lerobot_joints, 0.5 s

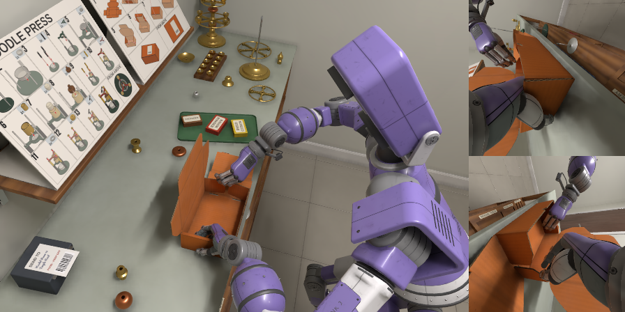R joints 56 56 -48 120 51 -36 -51, 505 -122 85, 71 2 -70, 1 100 3, 3, tips 16 36 124, 21 55 124, 4 54 125, -13 54 121. L joints 64 52 -68 116 21 -38 -24, 504 111 21, 71 15 -69, -12 99 9, 8, tips 15 -37 123, 21 -60 125, 4 -60 125, -13 -60 122. Torso joints 410. Base. Camera 326 689 1000, 13 -71 -69, -96 -26 8
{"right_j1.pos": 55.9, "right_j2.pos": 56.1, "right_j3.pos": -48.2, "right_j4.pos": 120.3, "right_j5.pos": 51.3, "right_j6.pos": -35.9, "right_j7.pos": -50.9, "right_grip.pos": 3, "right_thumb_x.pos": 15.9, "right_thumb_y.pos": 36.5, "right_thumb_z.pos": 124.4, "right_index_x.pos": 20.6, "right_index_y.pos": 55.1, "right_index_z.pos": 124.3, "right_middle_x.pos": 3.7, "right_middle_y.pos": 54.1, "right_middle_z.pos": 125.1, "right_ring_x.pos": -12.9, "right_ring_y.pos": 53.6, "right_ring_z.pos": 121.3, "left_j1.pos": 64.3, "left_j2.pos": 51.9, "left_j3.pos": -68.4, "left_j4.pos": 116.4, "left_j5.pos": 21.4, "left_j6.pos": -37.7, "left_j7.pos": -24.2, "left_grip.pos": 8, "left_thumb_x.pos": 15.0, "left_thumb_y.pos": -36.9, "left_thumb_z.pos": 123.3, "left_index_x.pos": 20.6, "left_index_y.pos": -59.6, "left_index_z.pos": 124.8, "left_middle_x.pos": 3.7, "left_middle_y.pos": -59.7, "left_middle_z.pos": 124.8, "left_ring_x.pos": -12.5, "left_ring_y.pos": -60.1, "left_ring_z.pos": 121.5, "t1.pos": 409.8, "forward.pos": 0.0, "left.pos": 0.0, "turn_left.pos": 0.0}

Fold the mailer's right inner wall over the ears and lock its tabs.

{"right_j1.pos": 67.5, "right_j2.pos": 58.1, "right_j3.pos": -45.1, "right_j4.pos": 116.7, "right_j5.pos": 78.1, "right_j6.pos": -52.3, "right_j7.pos": -46.9, "right_grip.pos": 27, "right_thumb_x.pos": 15.3, "right_thumb_y.pos": 25.1, "right_thumb_z.pos": 124.4, "right_index_x.pos": 20.6, "right_index_y.pos": 68.0, "right_index_z.pos": 125.5, "right_middle_x.pos": 3.6, "right_middle_y.pos": 67.8, "right_middle_z.pos": 125.1, "right_ring_x.pos": -12.9, "right_ring_y.pos": 67.7, "right_ring_z.pos": 121.7, "left_j1.pos": 63.0, "left_j2.pos": 51.4, "left_j3.pos": -68.0, "left_j4.pos": 115.7, "left_j5.pos": 18.5, "left_j6.pos": -37.6, "left_j7.pos": -23.6, "left_grip.pos": 0, "left_thumb_x.pos": 16.0, "left_thumb_y.pos": -40.3, "left_thumb_z.pos": 122.2, "left_index_x.pos": 20.5, "left_index_y.pos": -58.3, "left_index_z.pos": 123.6, "left_middle_x.pos": 3.8, "left_middle_y.pos": -58.1, "left_middle_z.pos": 124.3, "left_ring_x.pos": -12.5, "left_ring_y.pos": -59.9, "left_ring_z.pos": 121.5, "t1.pos": 409.7, "forward.pos": 0.1, "left.pos": -0.1, "turn_left.pos": 0.0}
